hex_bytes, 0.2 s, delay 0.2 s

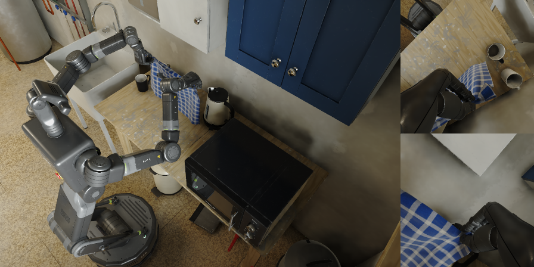R -34 1062 1125, 28 91 31, 61 -42 68, 0, tips 15 39 125, 22 50 125, 4 49 126, -13 47 121, -27 49 109. L -293 1064 1357, 55 58 60, 39 -82 43, 0, tips 15 -36 125, 21 -50 125, 6 -49 126, -13 -47 121, -28 -49 109. Camera 2261, 0 80 61, 100 0 0

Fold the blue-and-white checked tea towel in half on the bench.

8048007FC800800800FFF800800800800800800800800800800800800800800800804802804800800800FFF800800800800800800800800800800800800800800800
